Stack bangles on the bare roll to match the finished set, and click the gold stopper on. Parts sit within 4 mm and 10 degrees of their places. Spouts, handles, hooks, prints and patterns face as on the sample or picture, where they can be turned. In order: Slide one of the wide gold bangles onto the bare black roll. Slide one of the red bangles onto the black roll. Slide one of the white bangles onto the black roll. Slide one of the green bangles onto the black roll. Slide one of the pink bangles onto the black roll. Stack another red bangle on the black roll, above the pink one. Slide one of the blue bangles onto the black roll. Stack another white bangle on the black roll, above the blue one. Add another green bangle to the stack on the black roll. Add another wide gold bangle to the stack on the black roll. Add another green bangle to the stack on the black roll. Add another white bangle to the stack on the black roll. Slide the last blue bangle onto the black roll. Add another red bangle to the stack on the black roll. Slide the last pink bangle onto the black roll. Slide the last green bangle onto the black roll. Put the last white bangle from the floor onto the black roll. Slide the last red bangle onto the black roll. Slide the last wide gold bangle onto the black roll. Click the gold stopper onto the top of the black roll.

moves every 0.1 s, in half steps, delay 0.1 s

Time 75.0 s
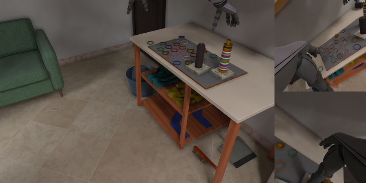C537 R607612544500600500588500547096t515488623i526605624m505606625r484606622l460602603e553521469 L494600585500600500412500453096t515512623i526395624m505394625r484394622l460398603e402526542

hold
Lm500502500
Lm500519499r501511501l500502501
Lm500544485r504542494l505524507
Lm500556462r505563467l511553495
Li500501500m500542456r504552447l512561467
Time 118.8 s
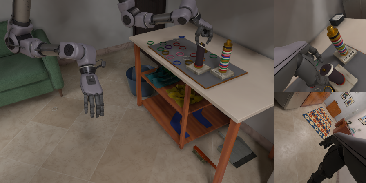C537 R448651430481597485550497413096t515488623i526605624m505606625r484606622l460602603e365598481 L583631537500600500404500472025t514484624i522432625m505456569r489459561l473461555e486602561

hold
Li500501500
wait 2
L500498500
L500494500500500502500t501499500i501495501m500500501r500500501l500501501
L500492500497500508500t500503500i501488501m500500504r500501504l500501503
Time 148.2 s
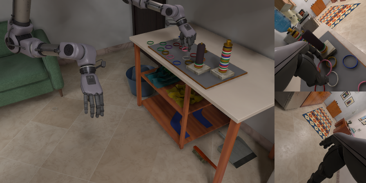C537 R448651430481597485550497413096t515488623i526605624m505606625r484606622l460602603e365598481 L568651564510599498448507585029t515485625i523425626m505457569r488459560l473461555e481587623

L510454479499462508500
L512454480499462508500
L512456480501462508500
L510454479501460508500
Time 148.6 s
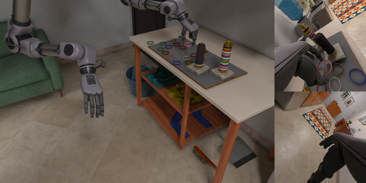C537 R448651430481597485550497413096t515488623i526605624m505606625r484606622l460602603e365598481 L570642560504600499426504567029t515485625i523425626m505457569r488459560l473461555e480590619

L510456479501460506500
L510456479500460502500
L510462475500462500500
L513468472500462500500
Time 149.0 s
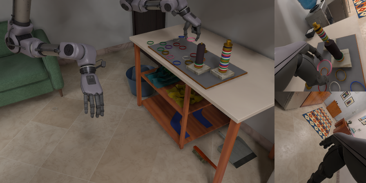C537 R448651430481597485550497413096t515488623i526605624m505606625r484606622l460602603e365598481 L572632556500600500409500542029t515485625i523425626m505457569r488459560l473461555e481595610

L514476468502462500500
L516482466502462500500
L516486464502462500500
L517490460500462500500
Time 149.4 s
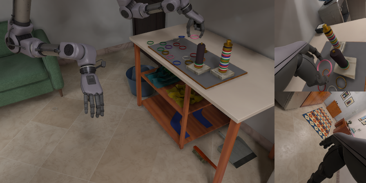C537 R448651430481597485550497413096t515488623i526605624m505606625r484606622l460602603e365598481 L575626550500600500401500515029t515485625i523425626m505457569r488459560l473461555e481601591

L519496459500462500500
L520502457502462500500
L519504459502464500500
L517504462500470500500
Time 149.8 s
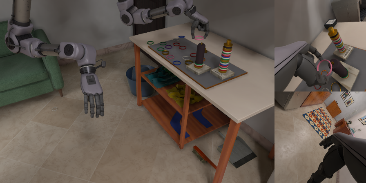C537 R448651430481597485550497413096t515488623i526605624m505606625r484606622l460602603e365598481 L578625542500600500401500487029t515485625i523425626m505457569r488459560l473461555e484603570

L510510475500480498500
L504524490
L500526498502498500500
L500516502
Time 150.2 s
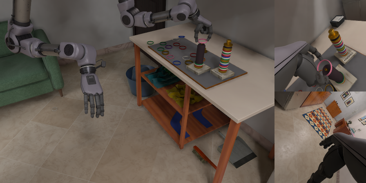C537 R448651429481597485550497413096t515488623i526605624m505606625r484606622l460602603e365598481 L581628536501600500404501472029t515485625i523425626m505457569r488459560l473461555e485602560

hold
hold
hold
L508502503498500500500
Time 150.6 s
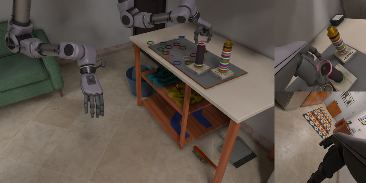C537 R448651430481597485550497413096t515488623i526605624m505606625r484606622l460602603e365598481 L581630536500600501404500472029t515485625i523425626m505457569r488459560l473461555e485602560

L515502505
L513506504
L504510501
L498510500
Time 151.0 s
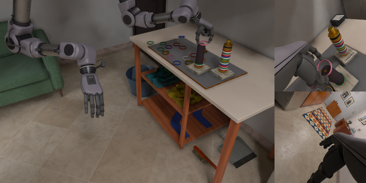C537 R448651430481597485550497413096t515488623i526605624m505606625r484606622l460602603e365598481 L583630537500600500404500472029t515485625i523425626m505457569r488459560l473461555e486602562

hold
hold
L490500500496500499500t501494499i499505499m500500499
L482502501490500496500t501493499i499506499r500500499l500500499
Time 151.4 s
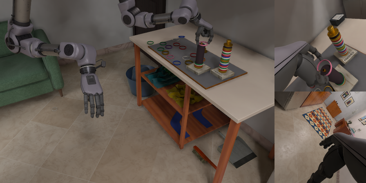C537 R448651430481597485550497413096t515488623i526605624m505606625r484606622l460602603e365598481 L583631537500600500404500472029t515484625i523424626m505457569r488459560l473461555e486602562

L485510503481500495500t501492499i499507499m500499498
L495518507468500494500i499508499m500499498r500500498l500499498
L501520508463500493500
L499520508463500493500
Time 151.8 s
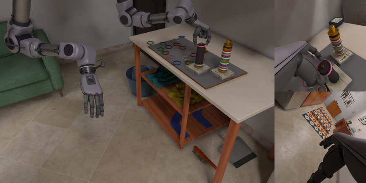C537 R448651430481597485550497413096t515488623i526605624m505606625r484606622l460602603e365598481 L581634537504598483404499472029t515484625i523425626m505456566r488459559l473461554e482604568

L497520506463500493500
L499522506461498493500
L499522508461498493500
L499526506463498493500
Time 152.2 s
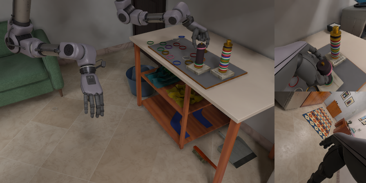C537 R448651430481597485550497413096t515488623i526605624m505606625r484606622l460602603e365598481 L581638537508590457404496472029t514484625i523425626m505456566r488459558l472460553e478604582

L499540504467498494500
L499552504474498495500
L500560502484500497500
L500560500
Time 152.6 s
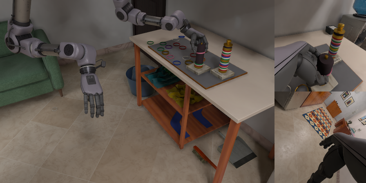C537 R448651430481597485550497413096t515488623i526605624m505606625r484606622l460602603e365598481 L580646537512578439404493472029t515484625i523425626m505456566r488459558l472460553e475603591

L500558500
L500556500
L500540500
L500522500
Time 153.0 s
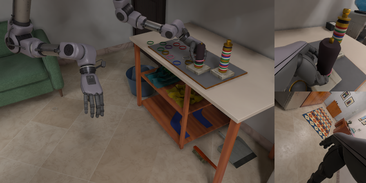C537 R448651430481597485550497413096t515488623i526605624m505606625r484606622l460602603e365598481 L580658537512577438404493473029t515484625i523425626m505456566r488459558l472460553e475603588

L500508500
L500504500
hold
hold
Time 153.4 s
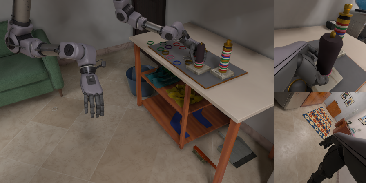C537 R448651430481597485550497413096t515488623i526605624m505606625r484606622l460602603e365598481 L581660537512577438404493473029t515484625i523425626m505456566r488459558l472460553e475604587

Lt501494499i499505499m500500499
L497500504502498500500t501498500i500502500m500500499
L490498521t500501500i500499500m500500501
L484498542m500500501
L477496571502500498500t499501500i500499500
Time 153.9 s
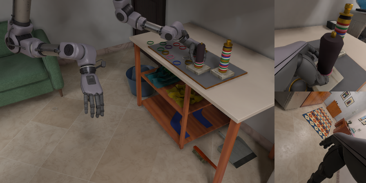C537 R448651429481597485550497413096t515488623i526605624m505606625r484606622l460602603e365598481 L580660539512578439404493472030t515485625i523424626m505456565r488459558l472460553e475604588

L472496590504500501500t499503500i500497500m500500502r500501502l500501502
L472496601510502502500t500505500i501494500m500501505r500501504l500501504
L475496605516502503500t500503500i500495500m500501505r500501506l500501504
L482498604524502504500m500501505l500501504
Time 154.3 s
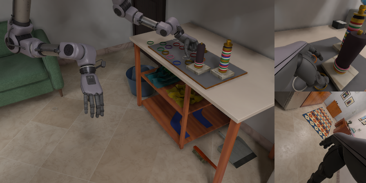C537 R448651430481597485550497413096t515488623i526605624m505606625r484606622l460602603e365598481 L575659556512580442404494472033t514487625i523421626m505456568r489460560l473461555e470599605

L484502605530502505500m500500503r500500503
L489502598532502506500m500500502r500500502
L492504594535500506500l500500501
L496504593537500507500m500500501
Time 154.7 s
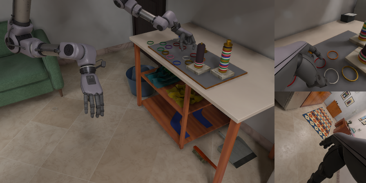C537 R448651430481597485550497413096t515488623i526605624m505606625r484606622l460602603e365598481 L571660579508590458404496472036t515489625i524418626m505457573r489460565l473462559e470591620

L494506590537500507500
L495510584535502506500
L495514576535502506500
L497518554530500505500
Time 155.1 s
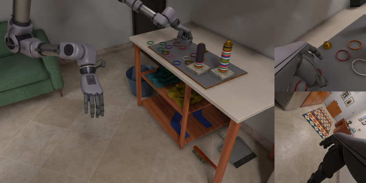C537 R448651430481597485550497413096t515488623i526605624m505606625r484606622l460602603e365598481 L570661599504599484404499472036t515489625i524418626m505457574r489460566l473462559e472585628

L498522534522498504500
L500516514514500502500
L499506504506500501500
hold
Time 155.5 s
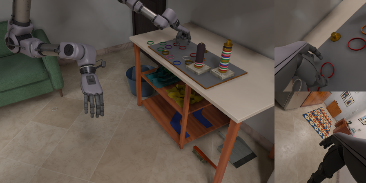C537 R448651429481597485550497413096t515488623i526605624m505606625r484606622l460602603e365598481 L569665608501600500404501472036t515489625i524418626m505457574r489460566l473462559e473586626

hold
L500516500
L502528500498500500500
L502526498
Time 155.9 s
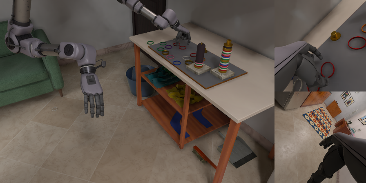C537 R448651430481597485550497413096t515488623i526605624m505606625r484606622l460602603e365598481 L569666609500600501404501472036t515489625i524418626m505457574r489460566l473462559e473587625

L500516500
L500510500
hold
hold
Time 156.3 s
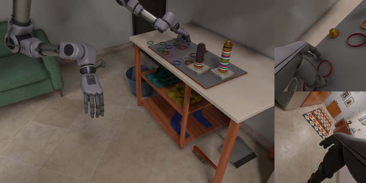C537 R448651430481597485550497413096t515488623i526605624m505606625r484606622l460602603e365598481 L569670608501600500404501472036t515489624i524419626m505457574r489460566l473462559e473589622

Lt501499500
L498504500i500502500
Lt501495500i500505500
L498502500t500492500i499509500
Lt500489500i499510500
Lt500490500i499505500
Lt501501500
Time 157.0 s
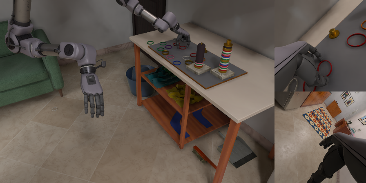C537 R448651430481597485550497413096t515488623i526605624m505606625r484606622l460602603e365598481 L570670608501600500404501472030t514486625i523424626m505457574r489460566l473462559e473589622

Lt501498500i499506499m500500498r500500499l500500499
Lm500500497r500500497l500500498
L498498500t501496500i500507499m500500497
L497480495t501495499m500500497r500500497l500500498
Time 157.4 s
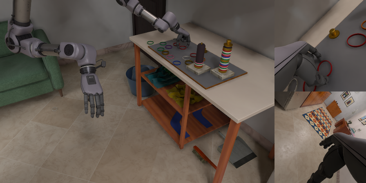C537 R448651430481597485550497413096t515488623i526605624m505606625r484606622l460602603e365598481 L570670608501600500404501472029t515485625i523426626m505457573r489460565l473462558e473589622

L499464484
L503470450m500500498r500499498l500499498
L503486413t500497500i500504500m500500498
L502496387t500500501i500498500m500500505r500500504l500501503
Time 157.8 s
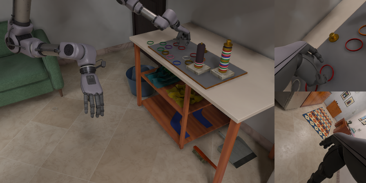C537 R448651430481597485550497413096t515488623i526605624m505606625r484606622l460602603e365598481 L569665604501600500404501472022t515481624i522431625m505457570r489460562l473462556e472589623

L503500405t499497500r500501505
L502500452
Lt500498500
hold
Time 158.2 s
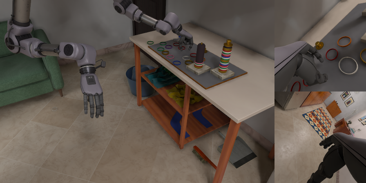C537 R448651429481597485550497413096t515488623i526605624m505606625r484606622l460602603e365598481 L570664585501600500404501472021t515479624i523429625m505457574r489460566l473463559e471597608

hold
hold
hold
Lt500505501i501494502
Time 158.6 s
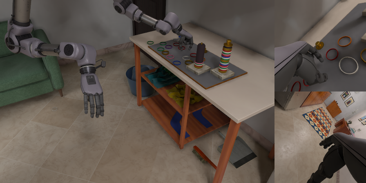C537 R448651429481597485550497413096t515488623i526605624m505606625r484606622l460602603e365598481 L570664586501600500404501472020t515478624i523429625m505457574r489460566l473463559e471597609

L500500500t500514502i501485503
Lt500526500i503473500
Lt500527498i502474498
Lt501518498i502484498
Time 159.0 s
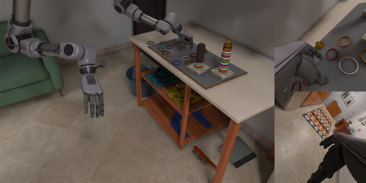C537 R448651430481597485550497413096t515488623i526605624m505606625r484606622l460602603e365598481 L570664586501600500404501472041t515491626i524414628m505457574r489460566l473463559e471597609

Lt500509499
Lt500505499i500497499
hold
hold
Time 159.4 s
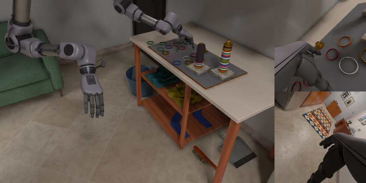C537 R448651430481597485550497413096t515488623i526605624m505606625r484606622l460602603e365598481 L570664586501600500404501472067t515510624i525399626m505457574r489460566l473463559e471597609

L500502510t500497501i500502500
L500502522t500493501i499506500
L498504532t500490501i499509500
L500504535t500489500i499509499
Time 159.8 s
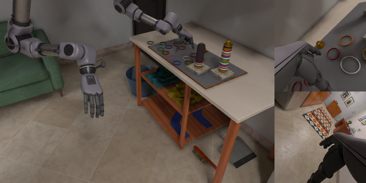C537 R448651429481597485550497413096t515488623i526605624m505606625r484606622l460602603e365598481 L570664588501600500404501472065t515509624i525400626m505457574r489460566l473463559e471596610

L499506538t500490498i499509498
L499506540t500489493i499509494
L499506542t500493493i500506493
L499504542t500496493i500504493
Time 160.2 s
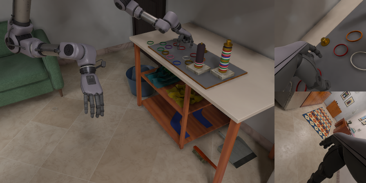C537 R448651430481597485550497413096t515488623i526605624m505606625r484606622l460602603e365598481 L570666596501600500404501472045t515495622i524413624m505457574r489460566l473463559e472593616

L499504540t500496493i500504493
L500504536t500492499i499508499m500500499r500500499
L498506532t500499499i500501499m500500499r500499500
L499504526t500496499i500503499r500500499
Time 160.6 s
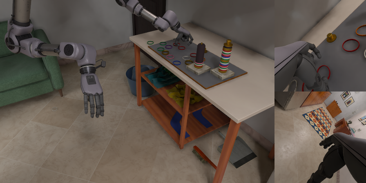C537 R448651430481597485550497413096t515488623i526605624m505606625r484606622l460602603e365598481 L569667604501600500404501472034t516488614i524420615m505457574r489460566l473463559e472589622

L500502514t500491497i499509496m500500497r500500498l500499498
Lt500501500i500499500m500500501r500500501l500499500
L500500500t500504499i501496500r500500501l500500501
Lm500500502
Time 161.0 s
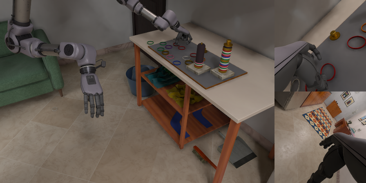C537 R448651430481597485550497413096t515488623i526605624m505606625r484606622l460602603e365598481 L569667608501600500404501472025t516481613i523426614m505457572r489460565l473462558e473588624

Lt500506502i501495502
L496502499t500505505i501495505
L492506497502502502500
L491510494
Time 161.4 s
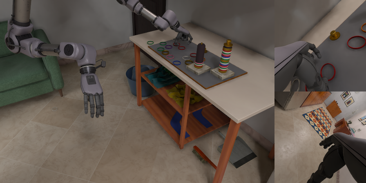C537 R448651430481597485550497413096t515488623i526605624m505606625r484606622l460602603e365598481 L569667608501600500404501472038t515490615i524417617m505457574r489460566l473463560e473588624

L491508494500500500500
hold
L496502499
hold
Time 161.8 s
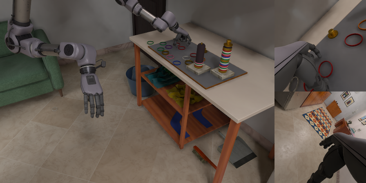C537 R448651430481597485550497413096t515488623i526605624m505606625r484606622l460602603e365598481 L567669607500600500404500472040t515491618i524415619m505457574r489460566l473463560e471589623

hold
L502510498t500499498i500502498
L502518498t500497500i500503500
L501520496t500491499i499509499m500500498r500500498l500500498
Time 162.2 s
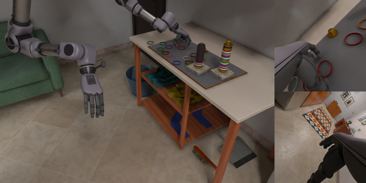C537 R448651430481597485550497413096t515488623i526605624m505606625r484606622l460602603e365598481 L568670607500600500404500472039t515491617i524417618m505457574r489460566l473463560e471589622

L500514498t500499500i500501500m500499500r500500501l500499500
L500508500t500495499i500505499m500500499r500500499l500500499
Lt501489499i499508498m500500497r500500497l500500498
Lt501486498i499510497r500500497
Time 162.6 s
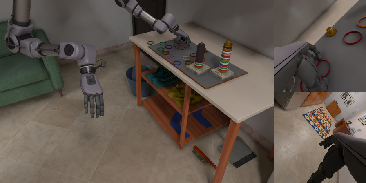C537 R448651430481597485550497413096t515488623i526605624m505606625r484606622l460602603e365598481 L568672607500600500404500473035t515489616i524421618m505456573r489460565l473462559e472591620

Lt501488499m500500497r500500497l500500497
Lt501494499i500500499m500500497r500500497
L502502502t501498499i501496500m500500497l500500498
L502498502m500500497r500500497l500500498
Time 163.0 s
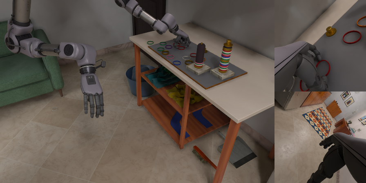C537 R448651430481597485550497413096t515488623i526605624m505606625r484606622l460602603e365598481 L567672606500600500404500473029t515486615i523426616m505456569r489460561l473462556e472591620

L500498500t500501500i500497500m500500497r500499498
Lt500502500l500499499
Li500498500m500500501r500499501
Lt500504500i500495500m500501508r500502507l500501505
